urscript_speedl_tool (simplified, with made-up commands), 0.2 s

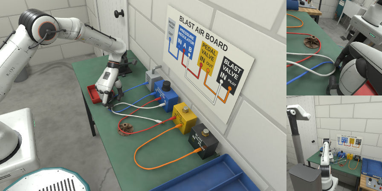R -138 780 788, 18 98 -11, -56 0 -83, 20, tips 23 38 155, 24 96 157, 9 62 105, -14 57 94, -31 55 85. Base. Camera 796, 1 67 74, 100 -1 0

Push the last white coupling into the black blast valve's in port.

speedl(in_tool([0.011, 0.000, -0.052, 0.00, 0.00, 0.00]), a=5)
rq_move(218)
set_thumb([0.000, 0.000, 0.000])
set_index([0.000, 0.000, 0.000])
set_middle([0.000, 0.000, 0.000])
set_ring([0.000, 0.000, 0.000])
set_little([0.000, 0.000, 0.000])
set_base([0.000, 0.000, 0.00])
